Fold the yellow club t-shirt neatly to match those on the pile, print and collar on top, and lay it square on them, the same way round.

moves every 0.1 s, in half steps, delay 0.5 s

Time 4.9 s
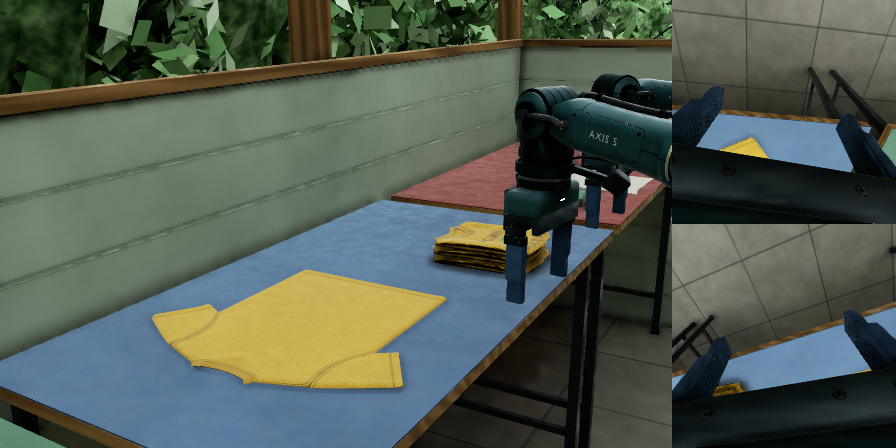C516 R616592566500600501435501424110e687548585 L562587472500600500435500424110e600544409

hold
B503501501
B510504502
B519509504
B529514506
B538517509
B546520511
B552523512
B557526512
B559528513
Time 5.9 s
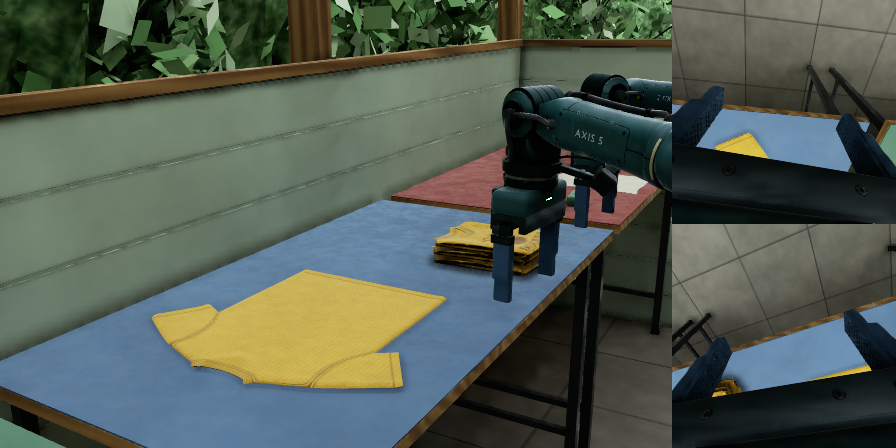C516 R608592567500600501436501424110e678548588 L554587473500600500436500423110e592544410

B560528514
B560527514
B559527513
B556526512
B552523512
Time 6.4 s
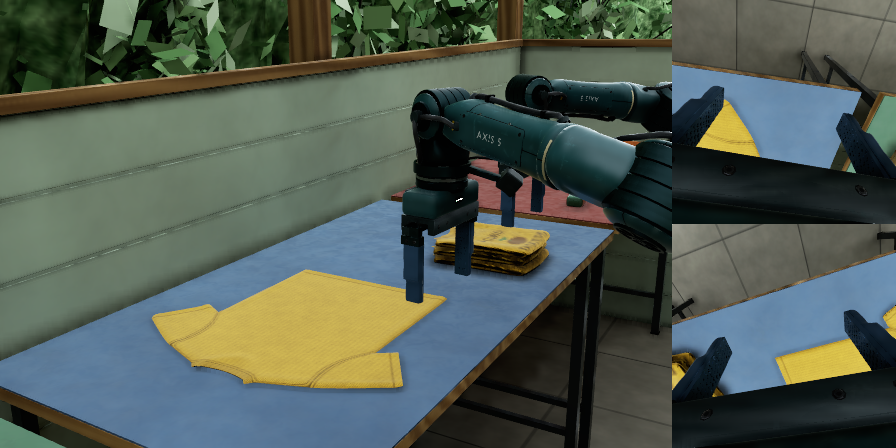C516 R573592572500600501439501421110e643548595 L524587475500600500439500421110e565544414

B544520510
B537517508
B529513507
B520509505
B509504502
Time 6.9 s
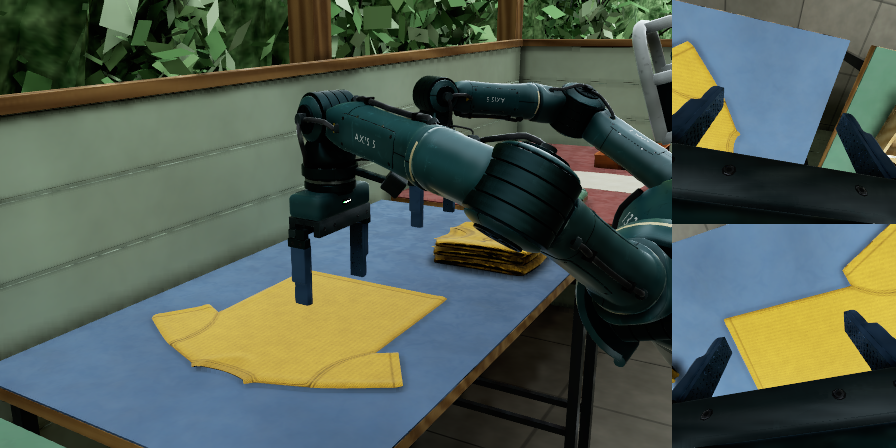C516 R535592575501600501443501418110e604548601 L491588475500600500443500418110e536544416

hold
hold
hold
hold
hold
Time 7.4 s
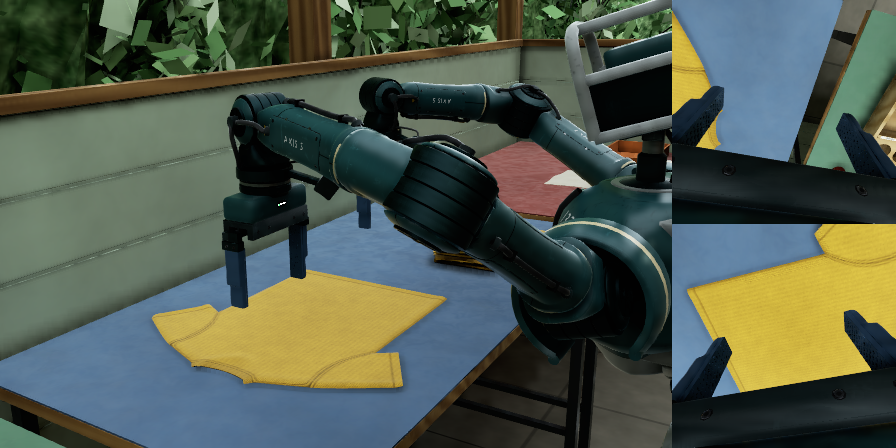C516 R518592575501600501445501417110e587548603 L476588475500600500445500416110e522544417

R504500503
R515496515
R531492530498502500500
R541490542498502498500
R546490548498502498500
R553490553498502498500
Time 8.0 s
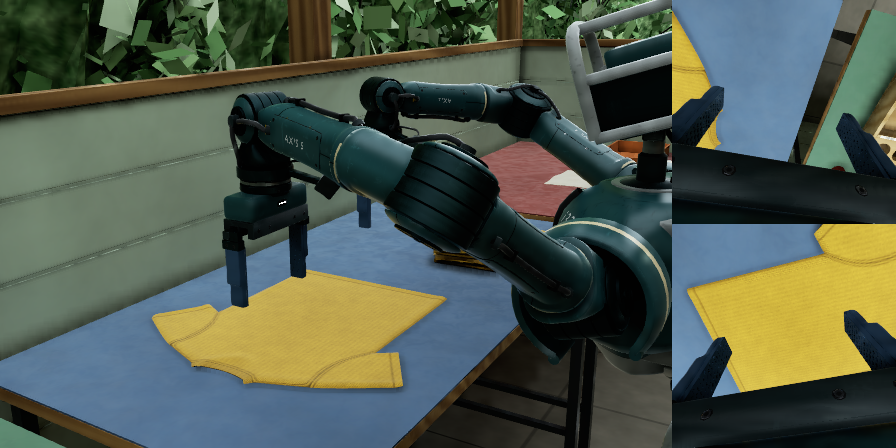C516 R519592575500600501445501417110e587548604 L477587475500600500445500416110e523544417

R558488558498502498500
R561486563498502498500e565500535
R565486565498504498500e567500531
R568486568499504496500e569508532
R570484571499502496500e568512529
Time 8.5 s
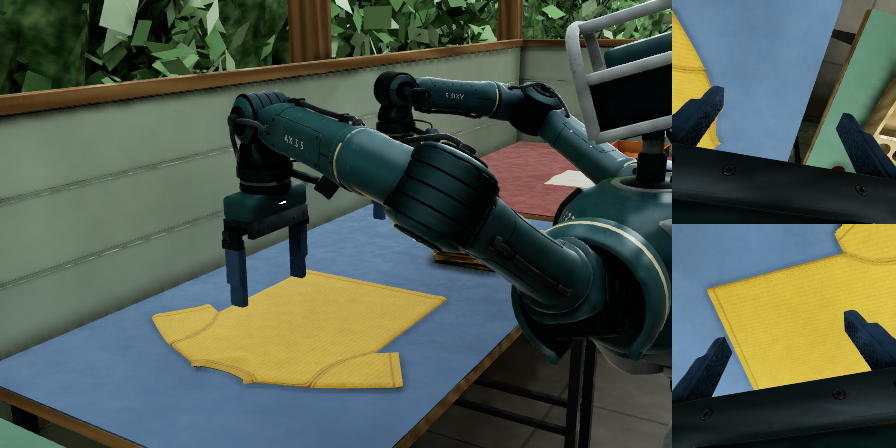C516 R529590585501600500444500417110e598549613 L477587475500600500445500416110e523544417

R572484573498502498500e571510524
R575484574498504498500e575502514
R575484574499504496500e571500510
R573484573499504496500e566498505
R573484575499504496500e563502502
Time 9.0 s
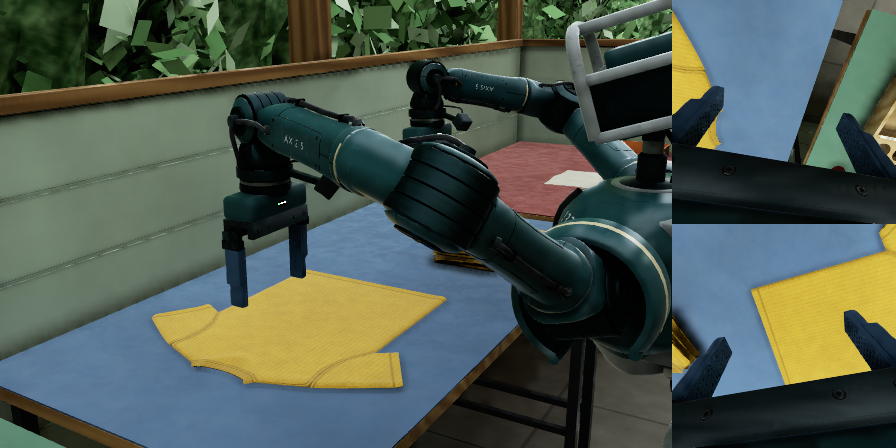C516 R547586602503600498442500419110e617551622 L477587475500600500445500416110e523543417

R575482576e559502499
R572484573498502498500e551504500
R570484571499504496500e544498494
R570486571499504496500e541486486
R567484566498502498500e538478481
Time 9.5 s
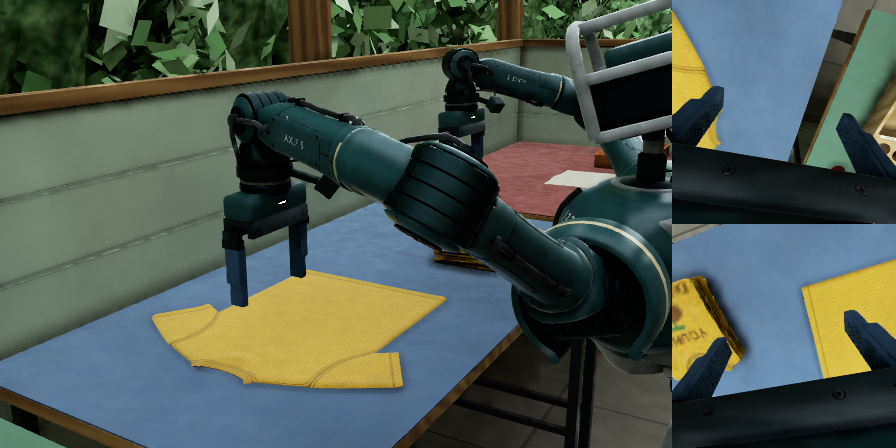C516 R567582622506600495439500421110e636551624 L477587475500600500445500416110e523544417

R563484563498502498500e528476481
R558486560501502496500e520476481
R553488555501502496500e513478484
R546488546500502498500e506482489
R529494528500502498500e503490493
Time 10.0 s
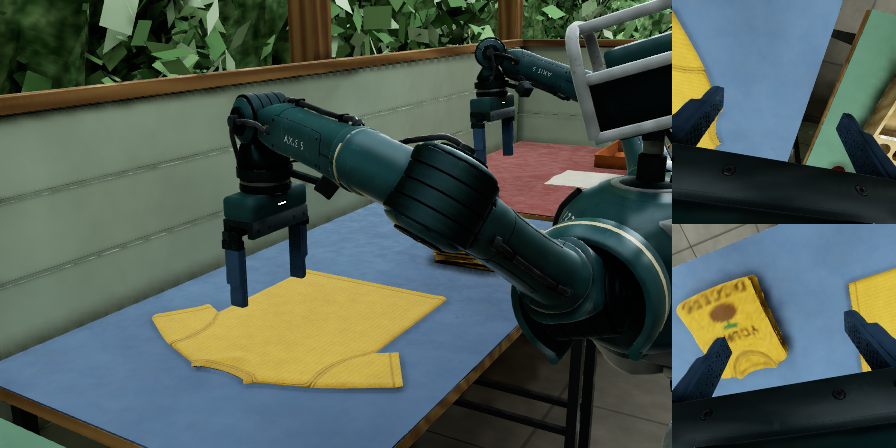C516 R587578642508599493437499422110e649550622 L477588475500600500445500416110e523544417

hold
hold
hold
hold
R491506492502512500500
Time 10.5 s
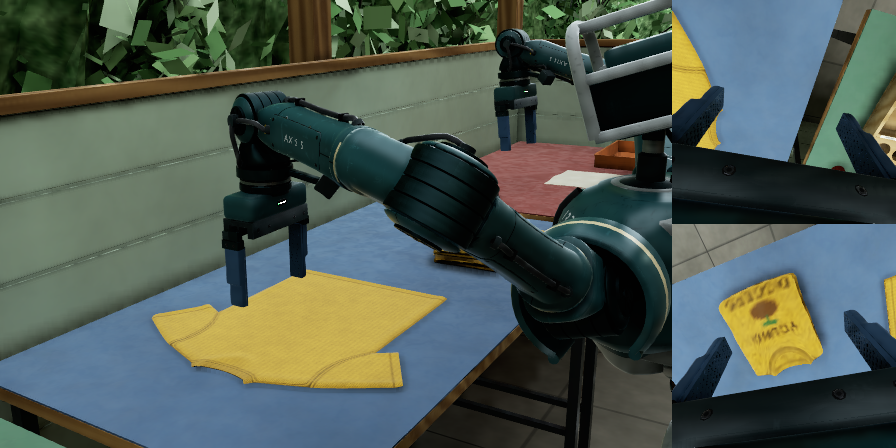C516 R601575656509599491435499424110e653545619 L477587475500600500445500416110e523544417

R483512484504522503500e504514509
R479514482504526503500e506524513
R481514484504526503496e504522511
R481512484504526503500e502516509
R479512482504526503500e502518511
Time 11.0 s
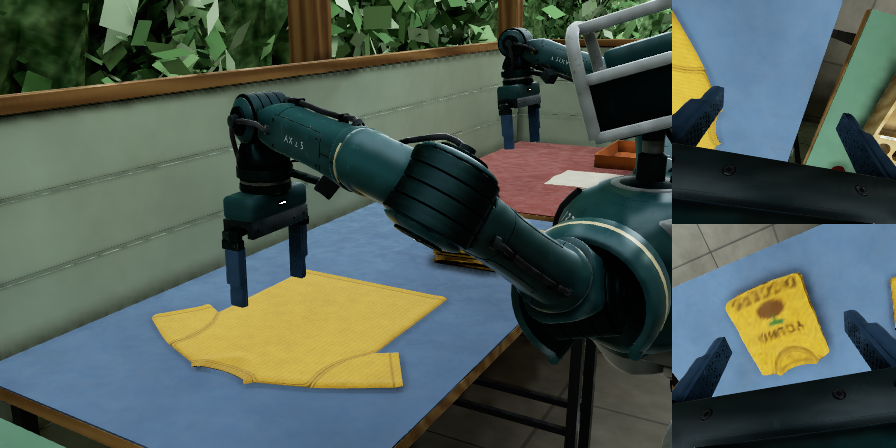C516 R601575656510599492434500424110e653545618 L477587475500600500445500416110e523543417

R479514482504526503500e502520511
R481514482504526503500e500520510
R479512482504526503500e498518510
R479514484504526503497e497514507
R481514484504526503500e497510506
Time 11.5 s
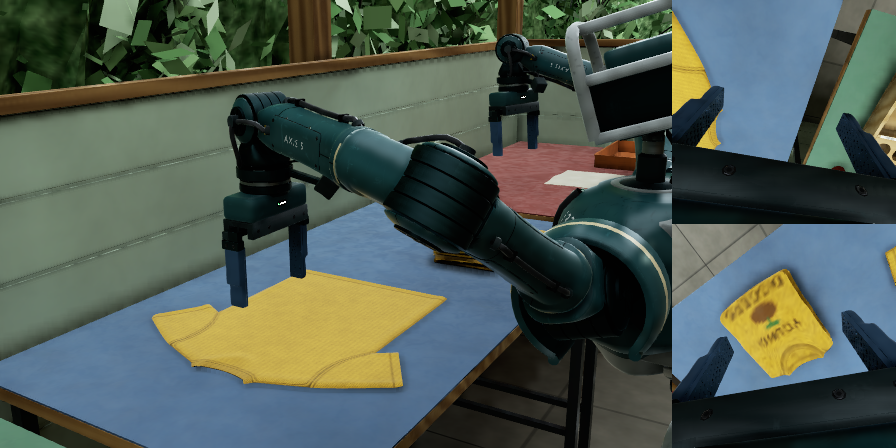C516 R596578651506600494418501443106e654550621 L477587475500600500445500416110e523543417

R481514482502524502496e500504502
R479512482502524502500
R479512482504526501500
R481514482504526501500
R483512484504524503500
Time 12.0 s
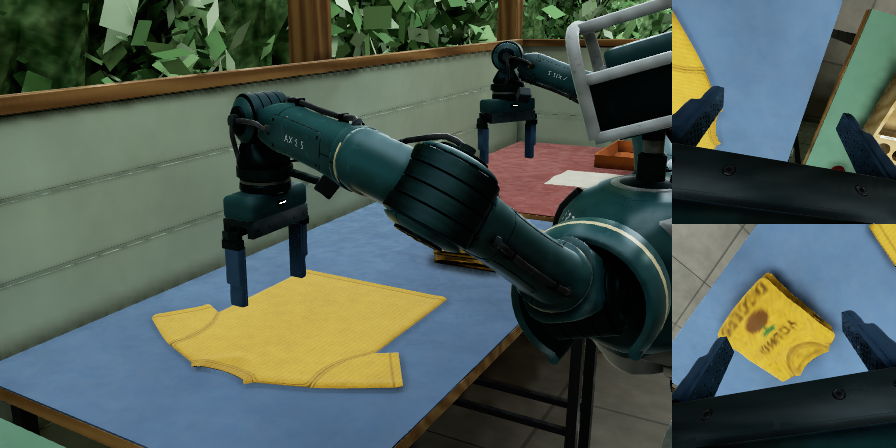C516 R590582647503600497406501465103e654555623 L477588475500600500445500416110e523544417

R489508492502514502500
R494502497
hold
hold
R491512492500504500495
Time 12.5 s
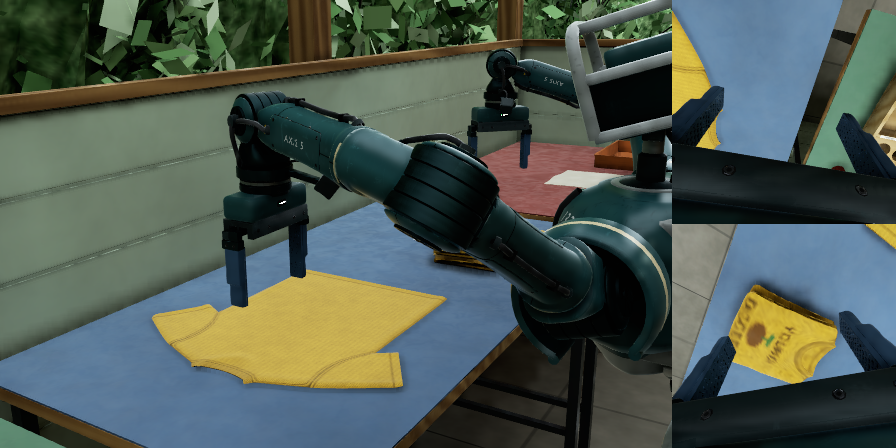C516 R585586642501600499401501488102e653554624 L477587475500600500445500416110e523543417

R483524484500510500489
R475532481500514500500
R472536478500514500494
R468540474500516500500
R467544471500518500493
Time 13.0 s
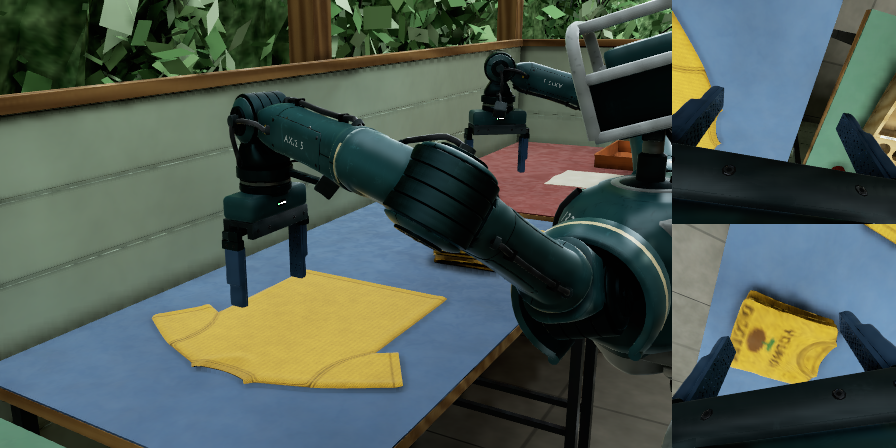C516 R583587641500600500400500493102e652554624 L477587475500600500445500416110e523544417

R463546470500520500500e476508508
R461548470500520502493e472508509
R459552468500520502500e468504506
R460552466500520500492e464508507
R458552465498522500500e460512509
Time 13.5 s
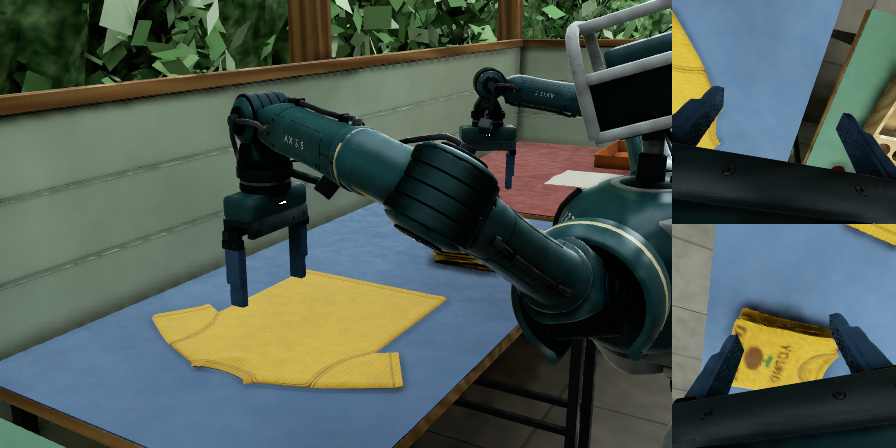C516 R576596635500600500400500507081e648554625 L477587475500600500445500416110e523544417

R457552467498522502493
R459550468500520502500
R461548468500520500494
R463546468500520500500
R465546471500518502495
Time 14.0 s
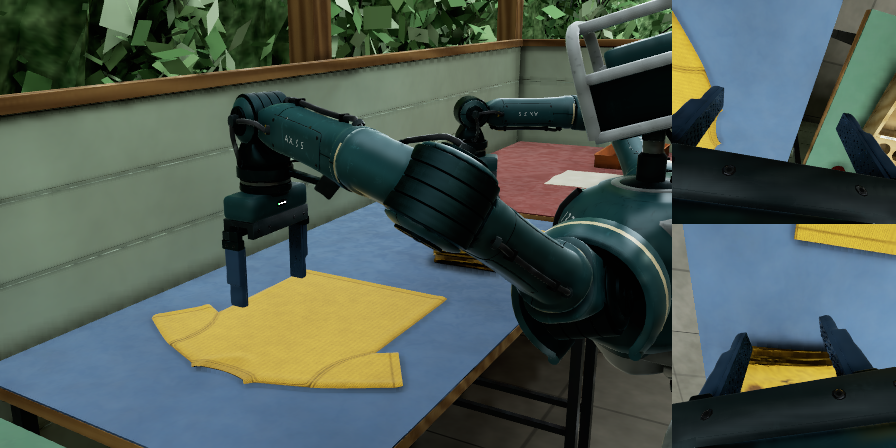C516 R565610626501600501403501526062e638557627 L477587475500600500445500416110e523543417

R466542473500516502500
R470538476500516500496
R474532479500514500500
R479526484500510502500e471498492
R488516489500506502500e485498495
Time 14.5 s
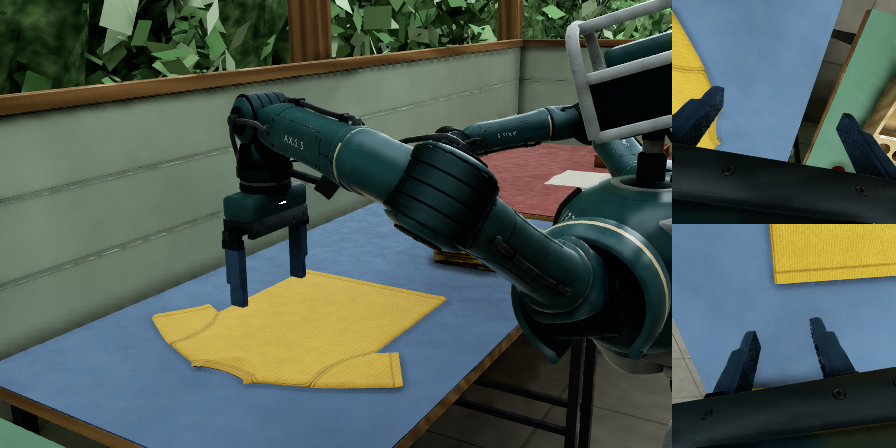C516 R554623617501600500410500544045e626557627 L477587475500600500445500416110e523543417

hold
hold
hold
hold
hold
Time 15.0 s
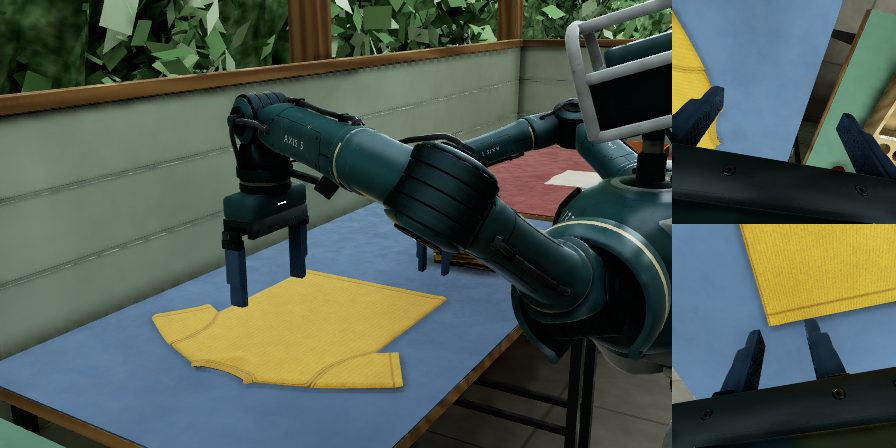C516 R547632612500600500416500555040e618558625 L477587475500600500445500416110e523544417

hold
L499502494
L498504487502498500500
L498506477
L498508469504496499500e510512478
L497514463505496497500e514516472
L498518459507496497500e515524466
L500524455507498495500e513534462
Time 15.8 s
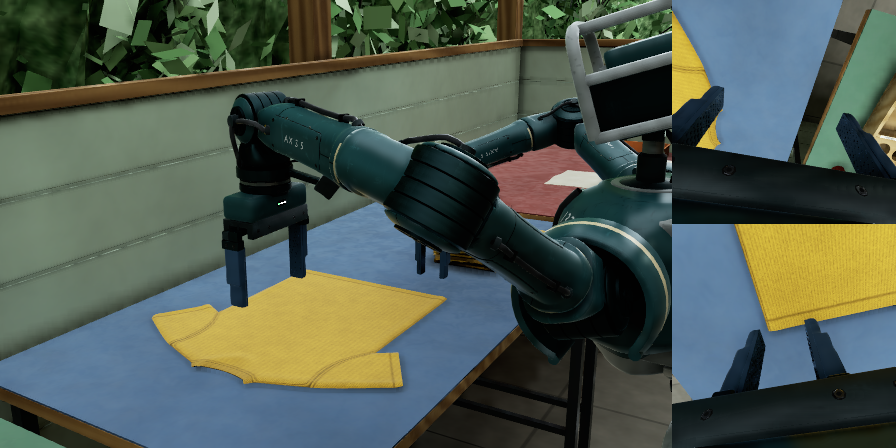C516 R547633612500600500417500555040e618558626 L477588474500600500445500416110e523545416

L502530456509498496500e514542460
L506538458511500494500e514550460
L509546465511502494500e511558461
L509554475512506492500e506564469
L512560488514510490500e501568476
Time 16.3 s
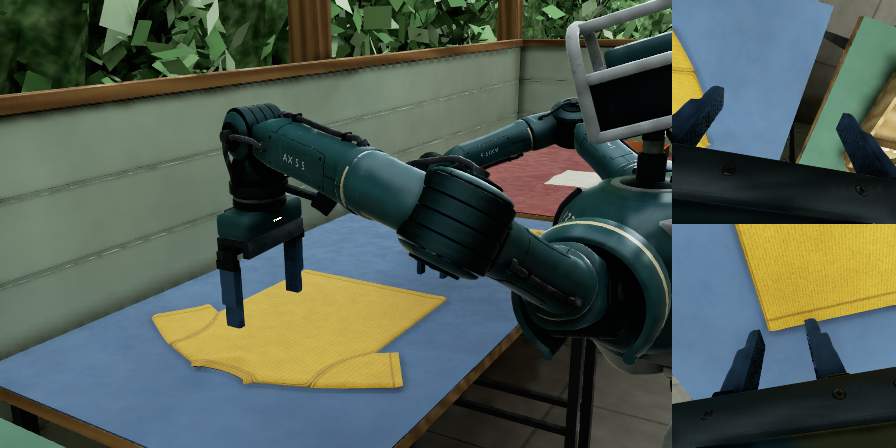C516 R547633612500600500417500555040e618558626 L476591465502600505448505415110e526551407

L516564503516514491500e498578479
L519564520516518491500e490578490
L521564539516524491500e479580502
L524562556516530493500e473584511
L527554570517534495500e467578522
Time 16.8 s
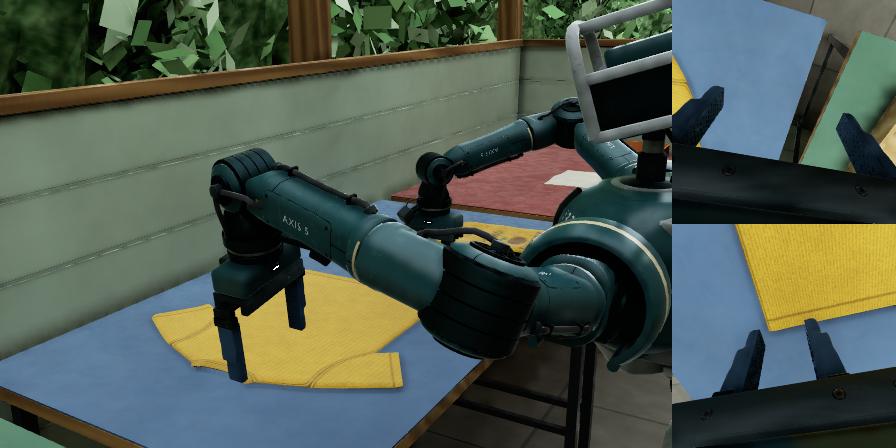C516 R547633612500600500417500555040e618558626 L478604456508598516446518418110e529568398

L531546583515538499500e460566537
L534536598514544501500e451564552
L537524603511548504500e447550563
L542516602511548508500e451536564
L546508600508550510500e450522572
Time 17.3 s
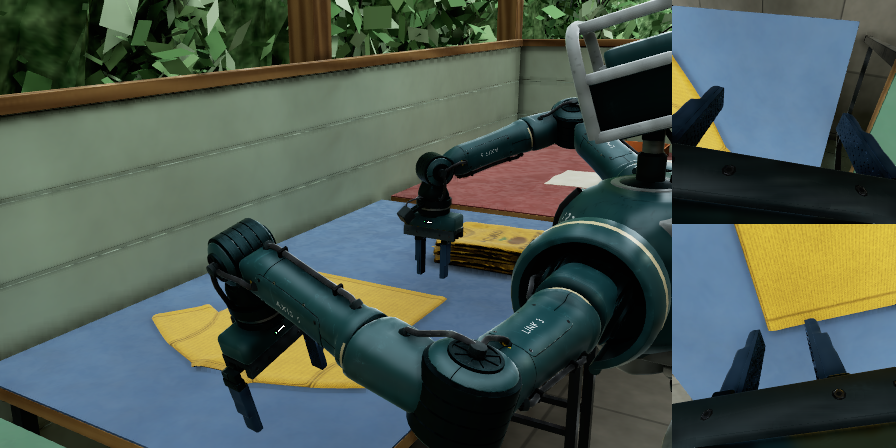C516 R547632612500600500417500555040e618558626 L484621465521594528432535435110e523589399

L547500595506550513500e451510576
L546494586503548517500e455498577
R500500500 L546492578501548518500e459490578
L544492570498546520500e463478576
L543490561498544520500e468468569
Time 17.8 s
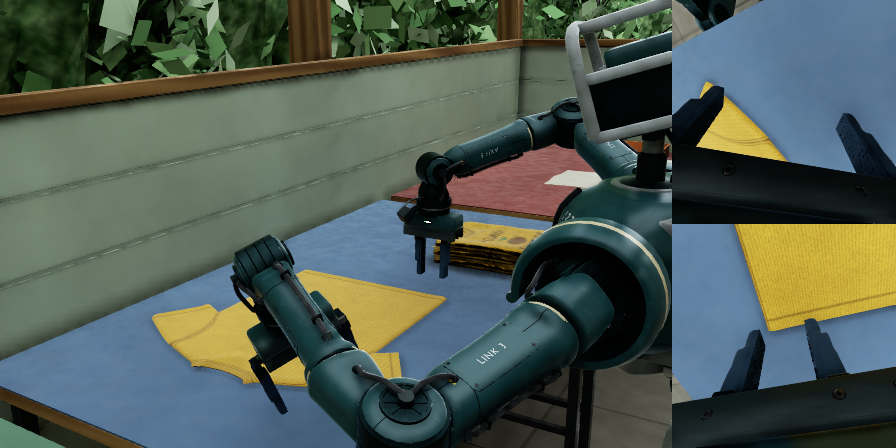C516 R547633612500600500417500555040e618558625 L494629492530592527411537474110e509602416

L539490550496540520500e475466566
L533490541496536522500e482470564
L528492534496532522500e486466552
L524494525495526517500e491464547
L519494520495522515500e494468542
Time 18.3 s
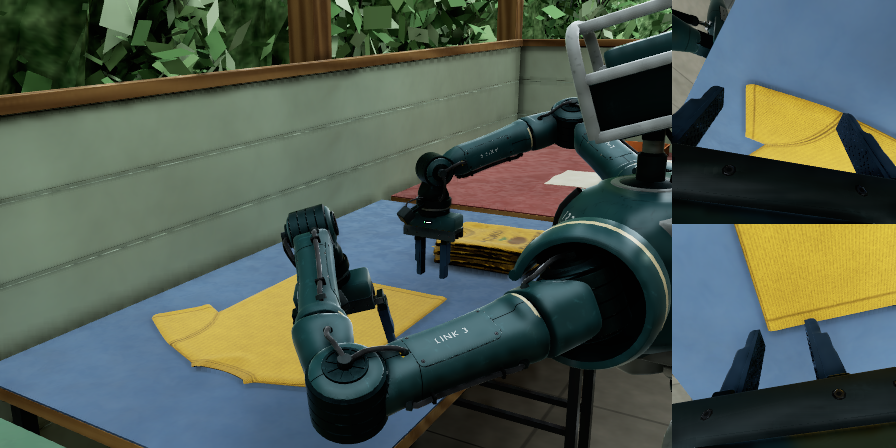C516 R547633612500600500417500555040e618558625 L506627514524596514404521518110e498597437

L515496515495520513500e496470534
L510498510496516511500e497480526
L507496507497510507500e499482516
L504498503499504504500e500492510
L502500502500502502500e500498502
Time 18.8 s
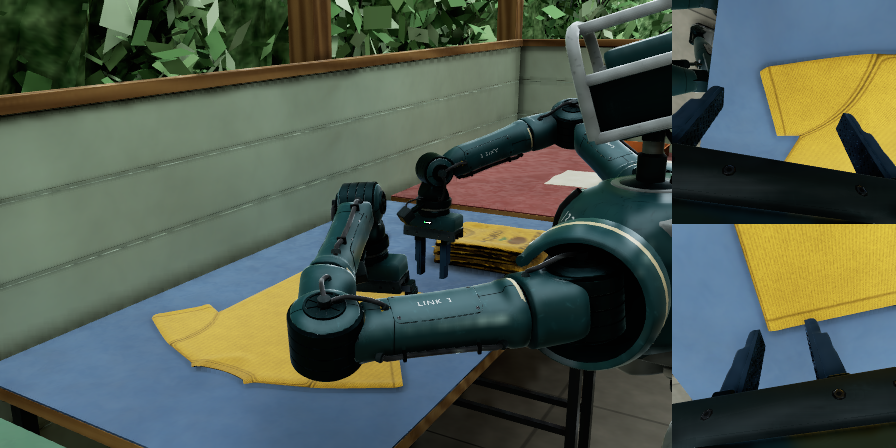C516 R547632612500600500417500555040e618558626 L514624524508600503411505546110e494588452

hold
hold
L500498500
hold
hold
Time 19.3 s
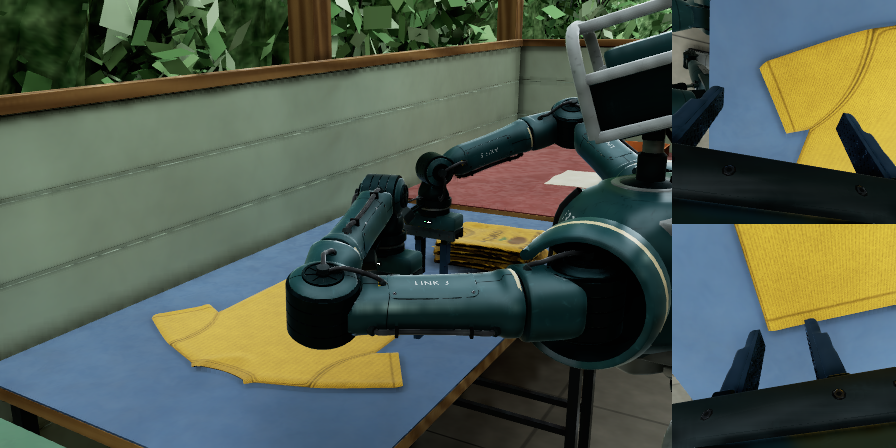C516 R547633612500600500417500555040e618558626 L517624526500600500416500555110e494585456

R500504500 L500508500500500500493
R500510500 L500518498500500500483
R500514500 L500524498
R500516500 L500526498500500500484
R500518500 L500530500
R498520500 L500532500500498500484
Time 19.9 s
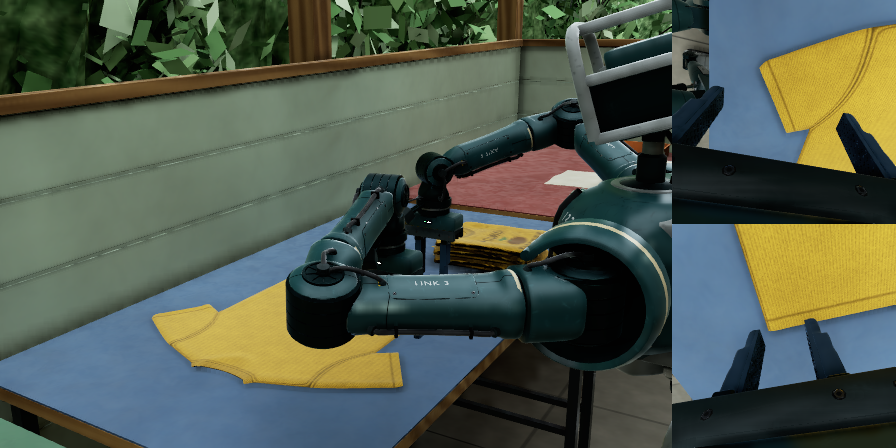C516 R547633612500600500417500555040e618558625 L517624526500600500417500555110e494585456

R498520500 L500532498
R500520502 L500534498500500500485
R500518502 L500534498
R500518500 L500532500500500500487
R500518500 L500530498
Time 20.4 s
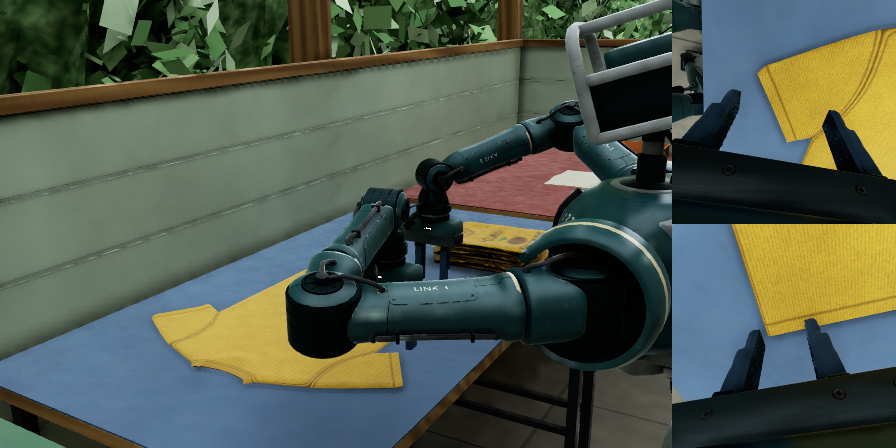C516 R547637612500600500417500555040e617560626 L517631526500600500417500555077e494589455

R500518500 L502528498500500500491
R500514500 L502524500
R500510500 L500518500
R500506500 L500512500
hold
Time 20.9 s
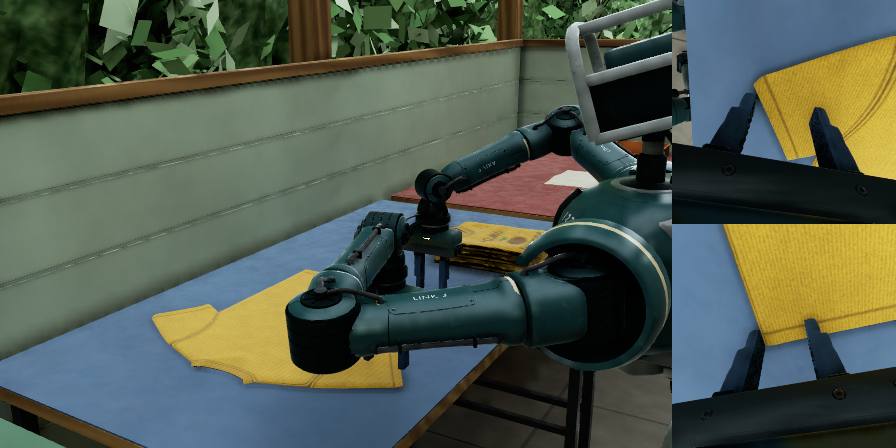C516 R547642612500600500417500555040e616562626 L517640525500600500416500555047e495593454

L500500500
hold
R500502500 L500500500
R500506500 L500506500
R500512500 L500512500
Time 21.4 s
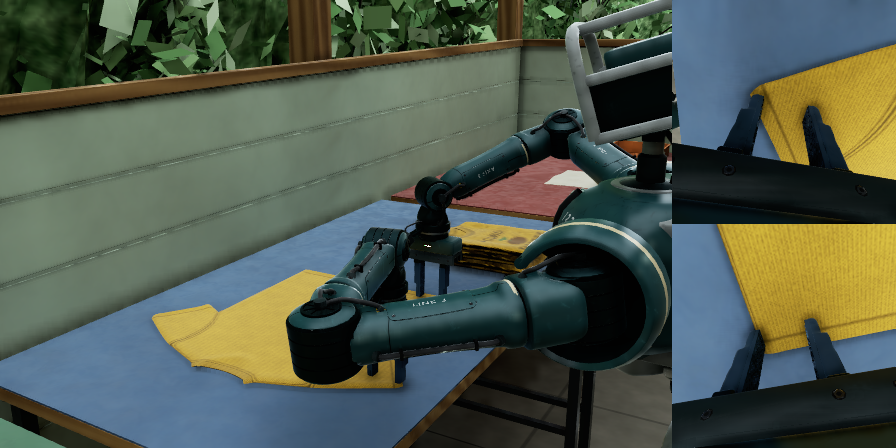C516 R547645612500600500417500555040e615564627 L517645525500600500416500555040e495595454

hold
hold
hold
hold
hold
R498504502498500500495 L498506502500500500495
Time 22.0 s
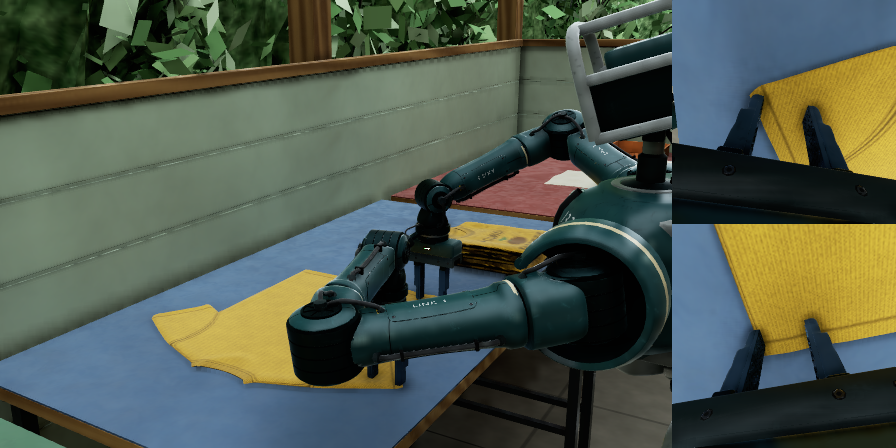C516 R547646612500600501417499555040e615564627 L517646525500600500416500555040e495596453

R497504504498500500490 L495506503500500500490
R495504503 L495506503
R495504503500500498494 L495506503500500500495
R495504503 L493506503
R495504503500500500495 L493506503500500500494
R495504505 L493506505
R495504503500500500495 L493506503500500500495
R495504503 L493506503
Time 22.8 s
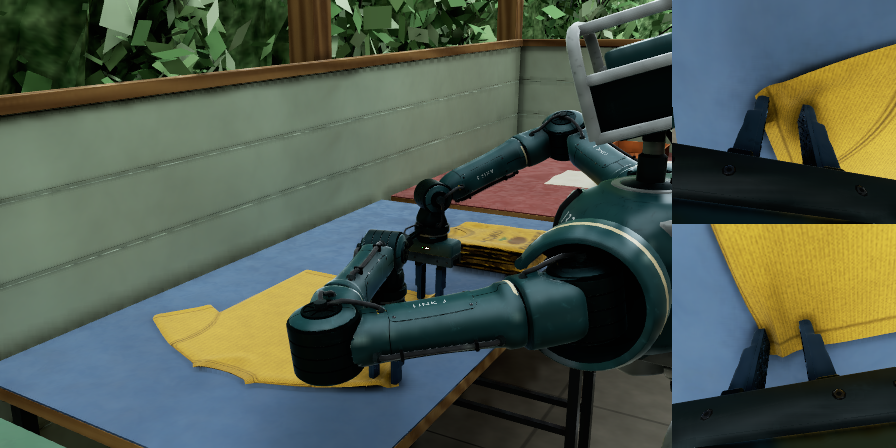C516 R546646612500600500417500555026e614564627 L516646526500600500416500555026e495596454

R495504503498500498493 L493506503500500500493
R493504505498500498493 L491506504500500500493
R493504505 L491506506
R495504503500500500500 L493506505498498500495
hold
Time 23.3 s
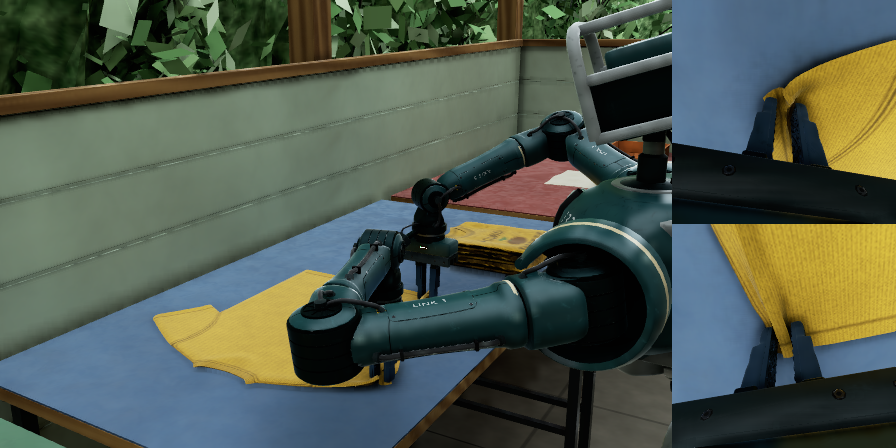C516 R545646613500600500417499555014e614565626 L515646526500600500417500555015e495596454

R498504502 L498506500500500502500
hold
L498506500500500500500
hold
hold
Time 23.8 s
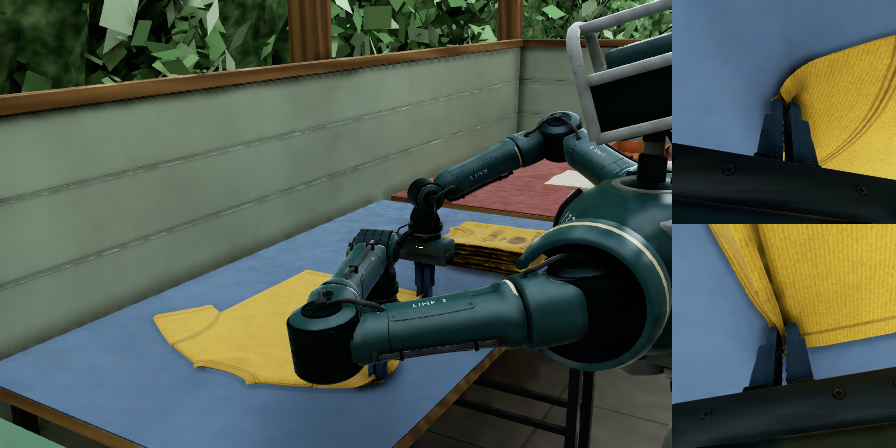C516 R544646614500600500417500555006e612565626 L513646527501600500416501555003e495596455

hold
R500498500 L500500498
R502494498 L502492498
R505488497500500500495 L505486497
R507484495 L507484495
R509486494 L509486494
R511488494 L510486492
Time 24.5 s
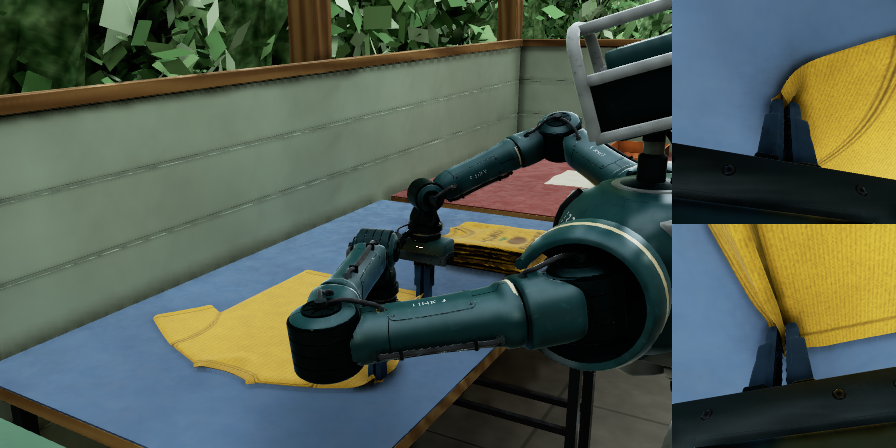C516 R544646614500600500417500555006e612565626 L514646527500600500416500555003e495596455

R514490492 L514488490
R518494489 L518490489498500498500
R521496488 L521490486497500495500
R523494484 L523490484e500492492
R528494483 L528492481498500498500e500488492
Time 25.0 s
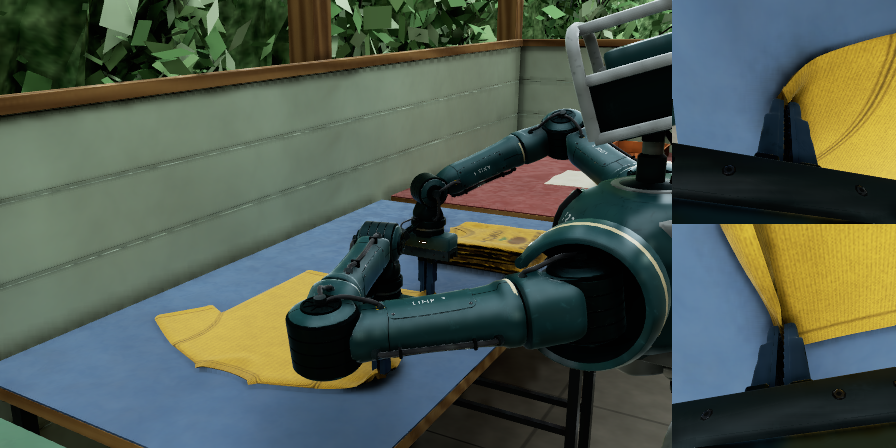C516 R546643613500600500417500555003e615563626 L516642526500600500416500555003e495594454

R530496481 L530494479498500498500e501496494
R530498479 L532494480496500497500e499502494
R530496479e527510507 L532494480497500495500e501498496
R532498480e527520509 L530494479
R530498481e525514507 L530494479496500497500
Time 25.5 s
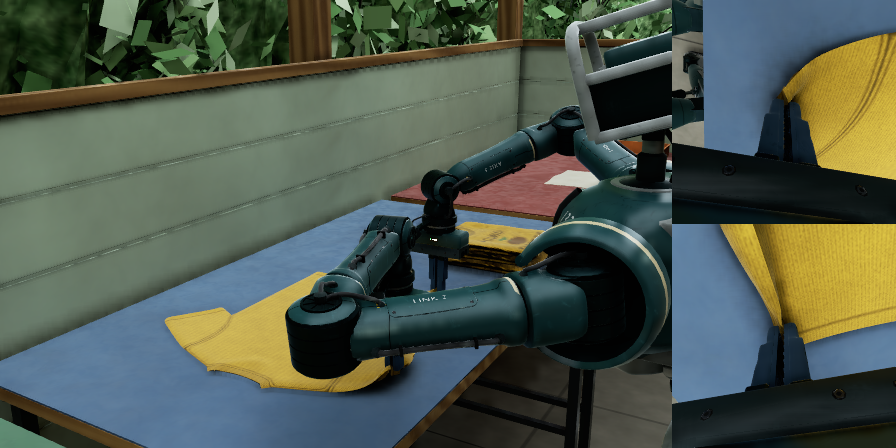C516 R552641609500600500417500555003e620562627 L522639522502600499416502555003e495592452

R530496481 L530494479497500495500
R528496481 L530494481
R528498481 L528494481497500495500
R528498481 L528496481
R530498483 L528496481497502495500
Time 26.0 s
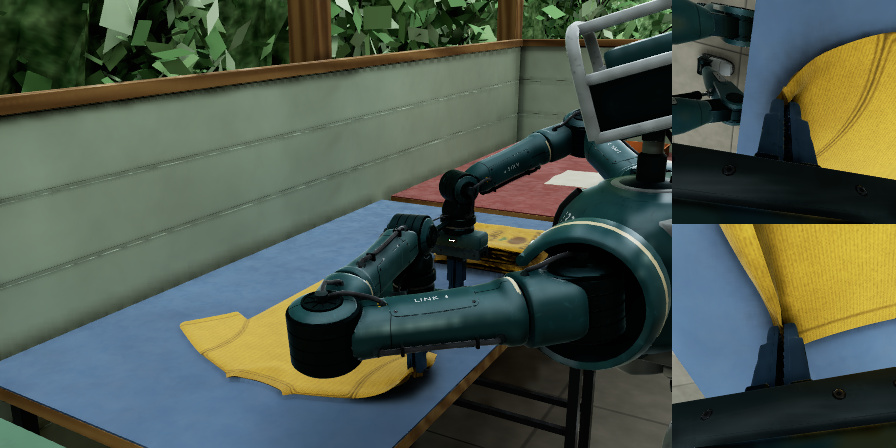C516 R560640603500600500417500555003e627564629 L530638516504600497416506554003e495592451

R528498483 L528496483
R525500485 L526496483497500495500
R523500484 L523498484
R523498486 L521498484498500498500
R521498488 L521498486498500498500
